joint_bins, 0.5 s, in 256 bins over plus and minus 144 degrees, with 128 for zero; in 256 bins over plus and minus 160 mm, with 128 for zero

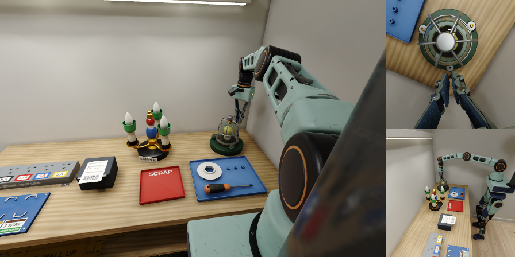R joints 18 77 14 30 -15 74 -143, 714 -177 137, 1 -1 -100, 74 67 0, 8. Torso joints 453. Base. Camera -87 187 580, 85 -13 -51, -14 -99 2

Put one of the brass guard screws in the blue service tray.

132 110 129 154 129 121 131 0 128 128 128 128
